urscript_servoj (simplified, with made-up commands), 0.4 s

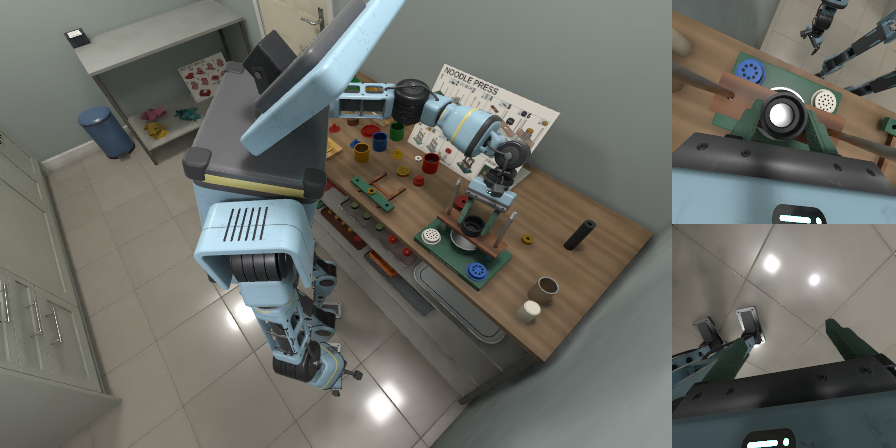R joints 19 23 -73 40 25 -20 52, 118 -301 393, 0 0 -100, -2 -100 0, 110. L joints 103 7 -93 53 -61 82 -87, 535 -19 977, -32 -39 -87, -77 64 0, 57. Torso joints 476. Base. Camera 221 -555 1716, -8 60 -80, 100 2 -8
right: servoj([0.3315, 0.3996, -1.2726, 0.6964, 0.4333, -0.3501, 0.8995])
right: rq_move(0)
left: servoj([1.7914, 0.1190, -1.6311, 0.9245, -1.0636, 1.4242, -1.5212])
left: rq_move(123)
set_torso([0.476])
set_base([0.000, 0.000, 0.0000])

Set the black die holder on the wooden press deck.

right: servoj([0.3313, 0.4002, -1.2718, 0.6983, 0.4316, -0.3508, 0.9006])
left: servoj([1.7910, 0.1207, -1.6315, 0.9286, -1.0645, 1.4216, -1.5198])
left: rq_move(86)
set_base([0.000, 0.000, 0.0001])
